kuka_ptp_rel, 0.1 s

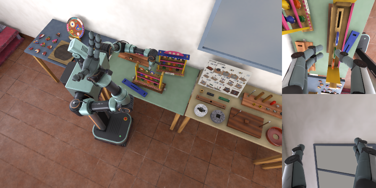R joints 103 -10 102 -35 -41 -76, 320 -259 2088, 22 -31 93, 15 95 28, 126, tips 0 -75 146, 12 74 147, -12 74 147. L joints -1 46 106 42 -105 92, 395 450 1048, -6 10 -99, -15 -98 -9, 30, tips 0 24 146, 12 -23 146, -12 -23 146. Torso joints 921. Base. Camera 591 -562 2553, -13 42 -90, 97 25 -3

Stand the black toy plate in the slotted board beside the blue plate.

R: PTP_REL {A1 0.04, A2 0.02, A3 0.05, A4 0.05, A5 -0.06, A6 -0.05}
L: PTP_REL {A1 -2.45, A2 3.32, A3 -1.51, A4 3.02, A5 2.15, A6 -0.32}
L: GRIP(32.0)
